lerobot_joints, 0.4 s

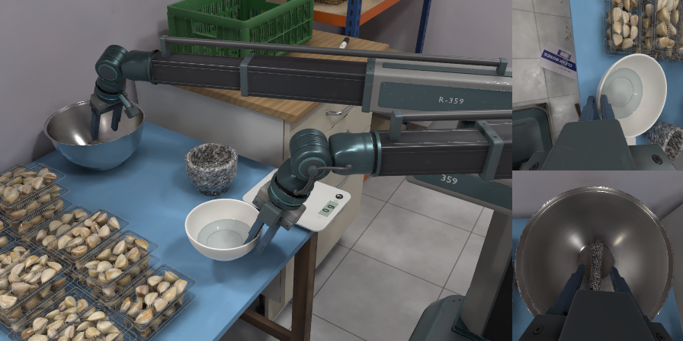R joints 69 233 185 -15 -67 34, 329 -1041 105, -8 -44 -89, -99 16 0, 48. L joints -54 118 152 7 -67 55, 476 -465 101, 14 -38 -91, 2 -92 39, 12. Torso joints 580. Camera 1052 -56 746, -68 -47 -56, -57 82 -1
{"right_j1.pos": 68.8, "right_j2.pos": 233.2, "right_j3.pos": 185.1, "right_j4.pos": -14.6, "right_j5.pos": -67.2, "right_j6.pos": 33.6, "right_grip.pos": 60, "left_j1.pos": -54.0, "left_j2.pos": 117.6, "left_j3.pos": 151.5, "left_j4.pos": 7.2, "left_j5.pos": -67.0, "left_j6.pos": 55.2, "left_grip.pos": 15, "t1.pos": 580.2}

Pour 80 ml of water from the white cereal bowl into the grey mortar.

{"right_j1.pos": 68.8, "right_j2.pos": 233.6, "right_j3.pos": 185.6, "right_j4.pos": -14.4, "right_j5.pos": -67.3, "right_j6.pos": 33.5, "right_grip.pos": 60, "left_j1.pos": -54.0, "left_j2.pos": 117.8, "left_j3.pos": 151.7, "left_j4.pos": 7.2, "left_j5.pos": -66.9, "left_j6.pos": 55.2, "left_grip.pos": 0, "t1.pos": 628.2}
